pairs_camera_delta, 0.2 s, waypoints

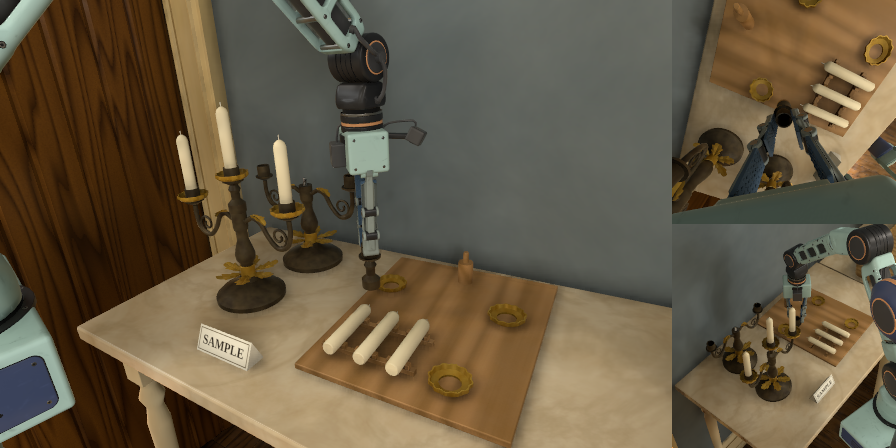R 54 24 735, 8 93 37, 13 36 -93, 27. Camera 428, -8 -93 -37

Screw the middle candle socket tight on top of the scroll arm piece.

position x=-19 y=-97 z=-13 rotation rx=+0.1 ry=+0.2 rz=+0.2 grip=-27
